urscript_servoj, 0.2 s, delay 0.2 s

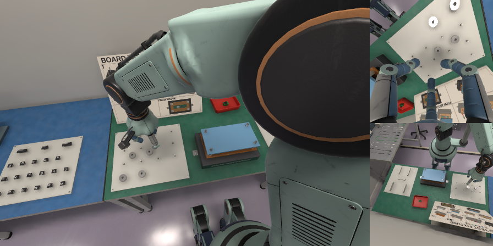R joints -39 14 106 -10 52 17, 341 275 141, 0 -2 -100, 89 46 -1, 49, tips 0 -35 147, 26 15 147, -28 16 147. Torso joints 165. Base. Head -10 56. Camera 50 197 643, 55 -10 -83, -17 -98 0
servoj([-0.6784, 0.2434, 1.8588, -0.1659, 0.9076, 0.2984])
rq_move(167)
set_thumb([0.000, -0.035, 0.147])
set_index([0.026, 0.015, 0.147])
set_middle([-0.028, 0.016, 0.147])
set_torso([0.165])
set_base([0.000, 0.000, 0.0000])
set_head([-0.1746, 0.9760])

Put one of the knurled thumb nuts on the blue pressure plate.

servoj([-0.7812, 0.4761, 1.6930, -0.1794, 0.8517, 0.7810])
rq_move(200)
set_thumb([0.000, -0.027, 0.146])
set_index([0.021, 0.012, 0.145])
set_middle([-0.022, 0.013, 0.145])
